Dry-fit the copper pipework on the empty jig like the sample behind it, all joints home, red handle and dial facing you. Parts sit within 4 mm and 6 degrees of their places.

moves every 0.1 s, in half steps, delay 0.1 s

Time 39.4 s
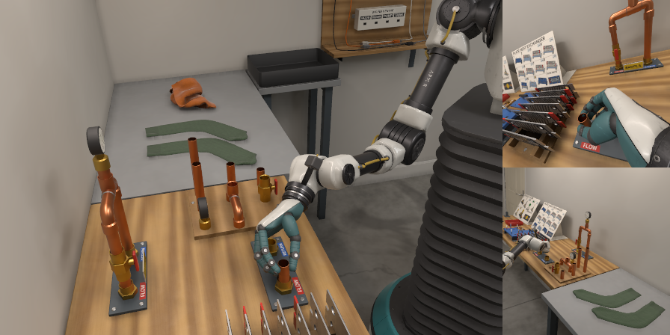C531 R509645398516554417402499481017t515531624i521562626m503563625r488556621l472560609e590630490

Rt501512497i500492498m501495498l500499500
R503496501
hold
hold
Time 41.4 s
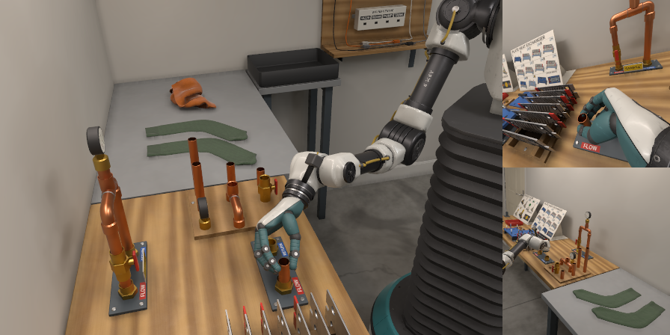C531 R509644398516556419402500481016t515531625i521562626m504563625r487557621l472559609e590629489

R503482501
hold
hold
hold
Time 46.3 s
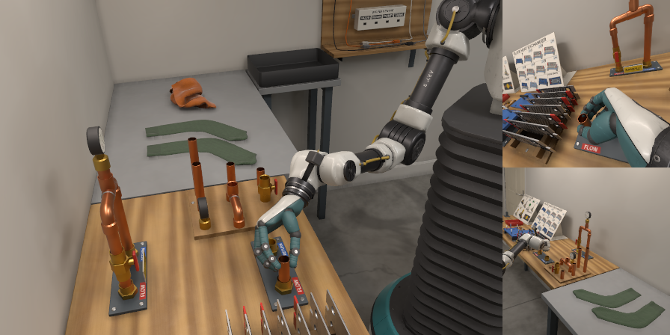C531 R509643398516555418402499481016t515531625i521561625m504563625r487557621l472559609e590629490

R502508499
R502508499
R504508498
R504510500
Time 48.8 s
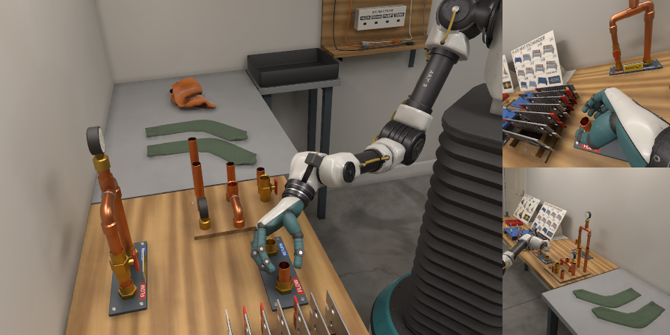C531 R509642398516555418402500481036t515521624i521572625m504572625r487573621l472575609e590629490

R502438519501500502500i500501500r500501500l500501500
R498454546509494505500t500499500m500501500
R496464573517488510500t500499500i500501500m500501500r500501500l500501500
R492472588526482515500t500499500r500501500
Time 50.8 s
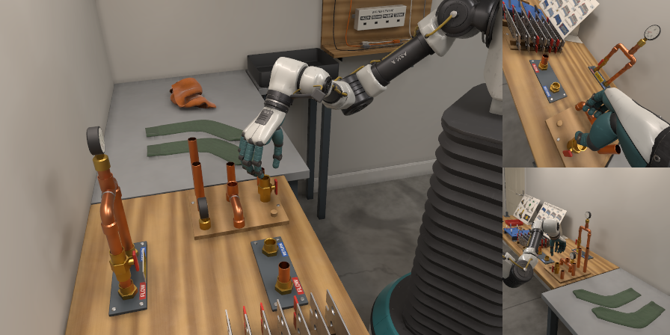C531 R503629464502600496430499428042t515518624i521575625m504576625r487576621l473578610e567613539

R500518537
R502512514500500500500
hold
hold
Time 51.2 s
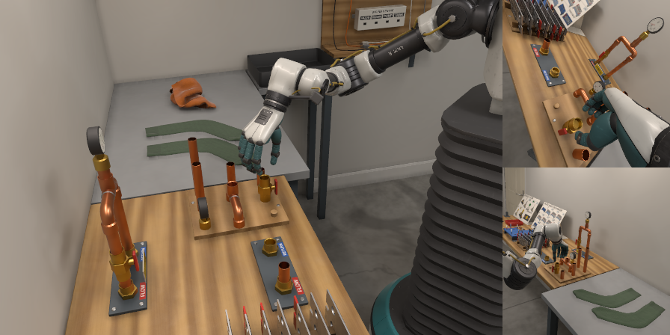C531 R502633473500600500432500427042t515518624i521575625m504576625r487576621l473578610e567606551

hold
hold
R502506499l500499500
R501518497t500501500i500499500r500499500l500498500
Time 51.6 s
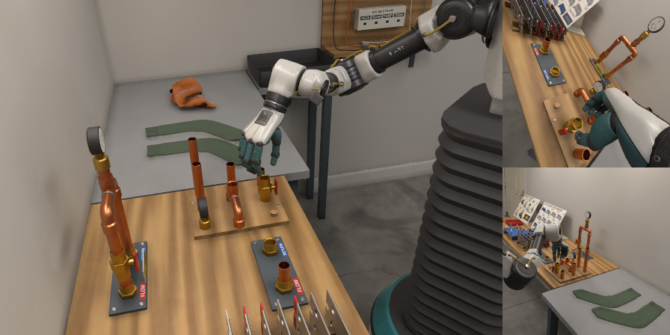C531 R502633473500600500432501427042t515518624i521575625m504576625r487576621l473578610e567606551

R501532497t501506500i500497500m500499500
R501536497t500501500i500499500m501500500r500498500
R504534498t501505500i500497500m500498500
R504526500t500499500i501500500
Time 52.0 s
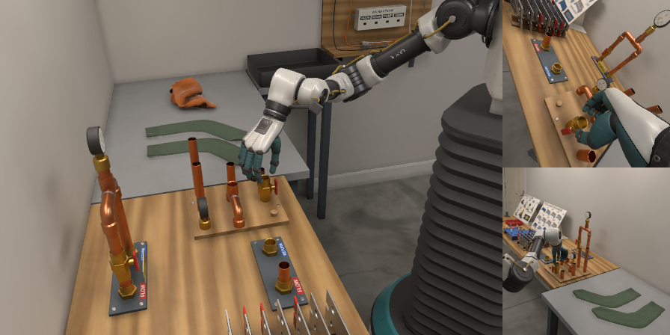C531 R502640472500600500432500427038t515521624i521573625m504575625r487574621l473576610e569610549

R503516501i501500500
Ri500501500
hold
Rt500505500i499495500m500495500r500495500l500496500
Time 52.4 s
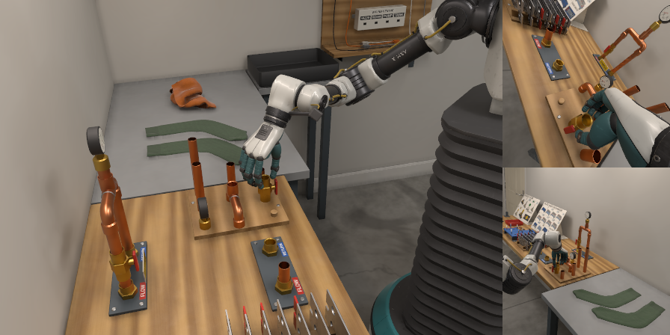C531 R502643473500600500432501427038t515521624i521573625m504574625r487574621l473576610e571612549

Ri500495500
Rt500505500i500495500m500495500r500495500l500496500
Rt500505500i500494500m500495500r500495500l500496500
Rt500504500i500495500m500495500r500495500l500496500
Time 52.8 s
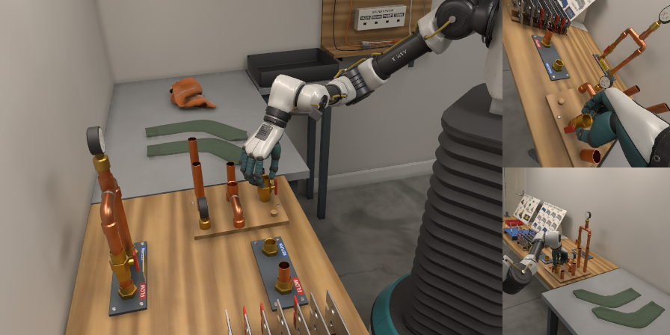C531 R502643473500600500432501427028t515526624i521568626m504568625r487568621l473572610e571612549

Rt500504500i500494500m500495500r500495500l500495500
Rt500501500i500498500m500499500r500494500l500492500
Rt501507498i500497499m500499499
Rt501513497i500495498m500498499
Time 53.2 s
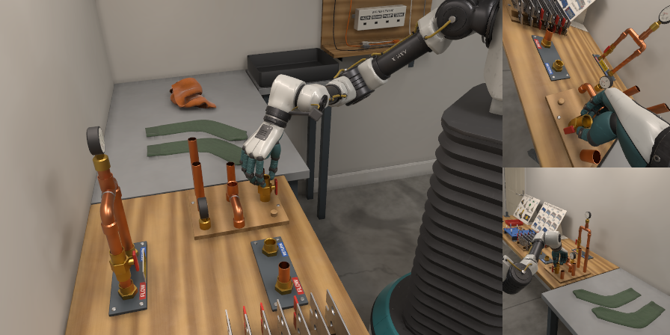C531 R502643472500600500432500427023t515527625i521564626m504565626r487562621l472564610e571612549

Rt501515495i500493497m500496498
R502494499t501510497i499494498
R502484499t500508498r500499500l500499500
R502472499i499494499m501495499
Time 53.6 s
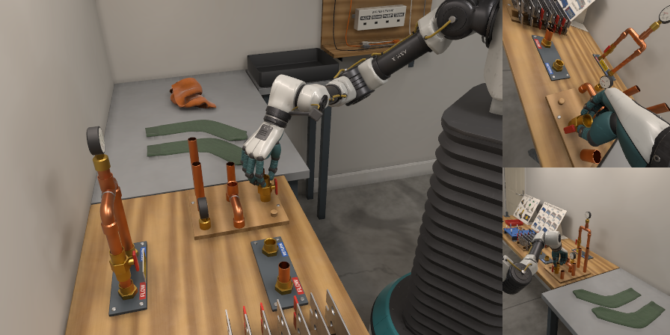C531 R502643473500600500432501427020t515530624i521564625m503566625r487560621l472562610e571612549

R502464499t500509498
R504464498t501511497i500493498
R504474498t501513497m500494498
Rt501513496i500493498
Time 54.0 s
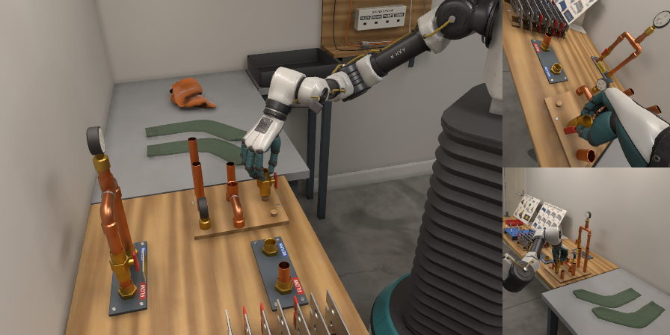C531 R502637472500600500432500427020t515530624i521563625m504566626r487559621l472561610e569609550

hold
hold
R503484492i499493498
R505474481
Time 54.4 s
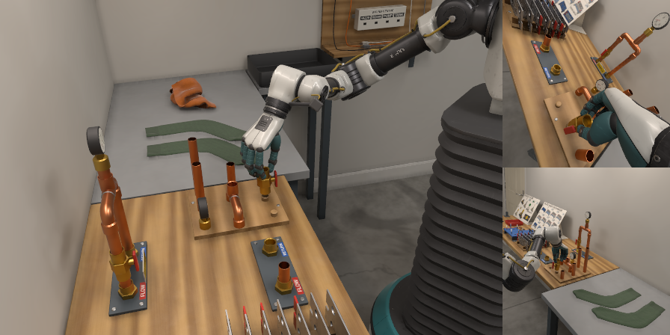C531 R502637472500600500432501427019t515531624i522563625m503566626r487559621l472561610e569608550

R506464452501500502500
R510462426
R511460399
R513462388
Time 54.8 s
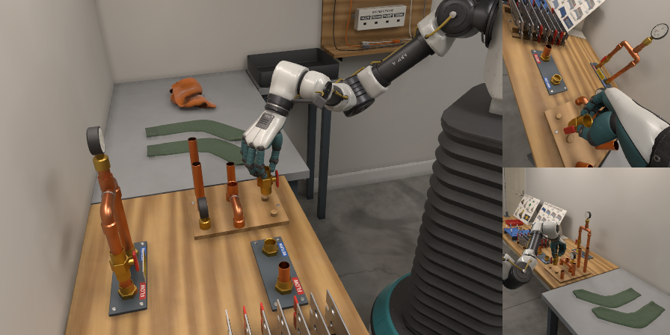C531 R503631463500600500432500427019t515530624i521563625m503566626r487559621l472561610e569615537

R515468383503500501500
R518472384503498503500
R517474382
R516476384502498504500
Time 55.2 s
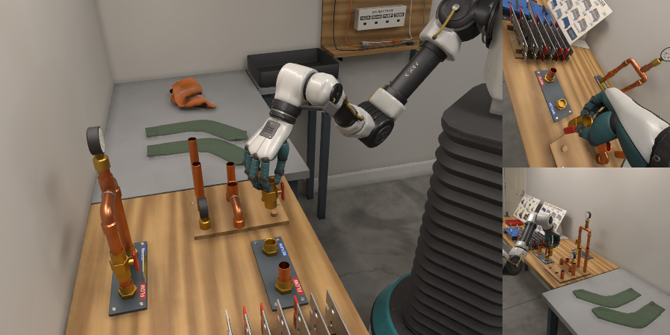C531 R505626440499600502432501426019t515530624i521563625m503566626r487559621l472561610e573622502

R515480383
R515484383503500503500t500512497m501493497
R515488383
R515492387
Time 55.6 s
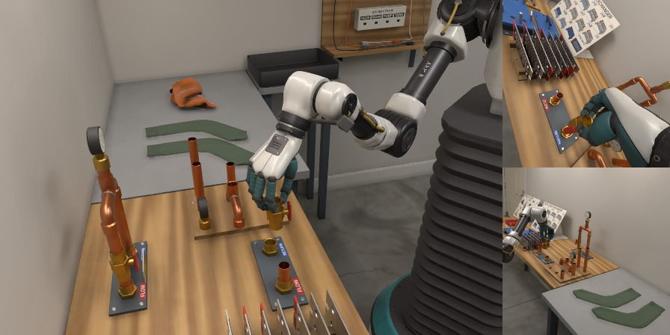C531 R508623418499600504433502426019t515530624i521563625m504565626r487559621l472561610e579616477

R515498402
R512502421
R508508449
R505512470
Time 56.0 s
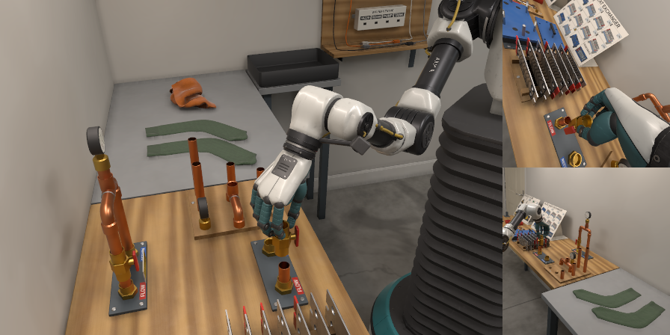C531 R510624400498600504433502426019t515530624i521563625m504565625r487559621l472561610e583607463

R503510488
hold
hold
hold
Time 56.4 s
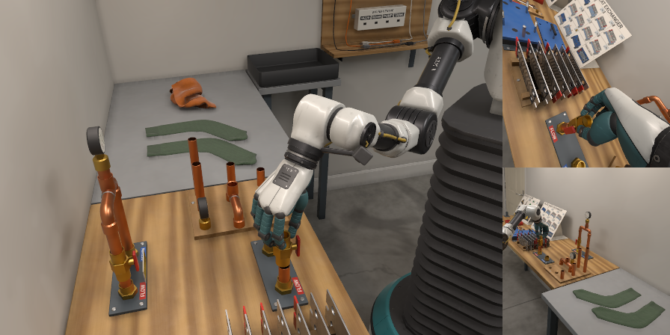C531 R510626397498600504433501426019t515530624i521563625m504565625r487559621l472561610e583606461

R504494500
hold
hold
R503498501501498502500
R504502500
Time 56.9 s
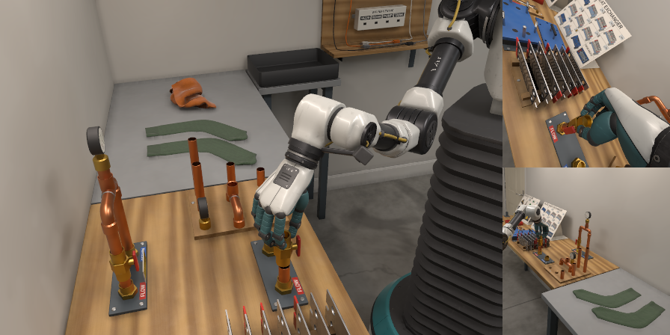C531 R510626397498600504433501426019t515530624i521563625m504565625r487559621l472561610e584606461

R506506499
R508506499
R506506499
R504506500
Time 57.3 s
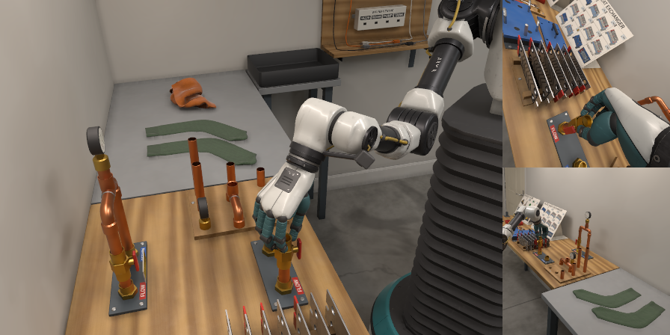C531 R510628397497600504433501426019t515530624i521563625m504565625r487559621l472561610e584607461

R503508501
R501508502499500498500
R501508502
R501508502
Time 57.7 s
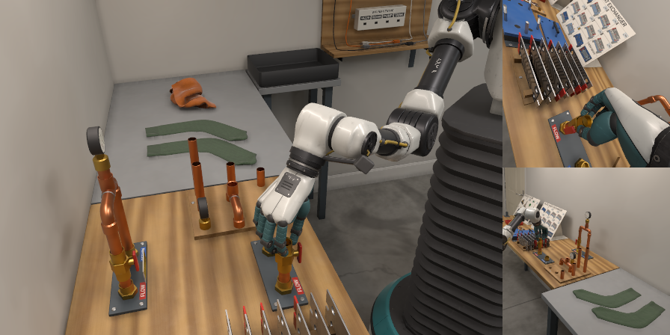C531 R510630397498600504433502426019t515530624i521563625m504565625r487559621l472561610e585607461

R503508501497500499500
R503504501
hold
hold
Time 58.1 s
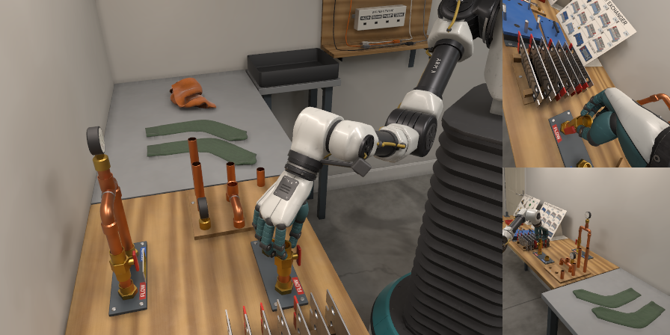C531 R510632397499600502433501426019t515530624i521562625m504565625r487559621l472561610e584608462

R503500501t499509498i500496499m501495498
Rt500503500i500499500m500499500
Rt500499500i500501500m500501500r500501500l500501500
Rt501497500i500504500m500503500r500504500l500504500
Rt501495500i500506500m500505500r500507500l500507500
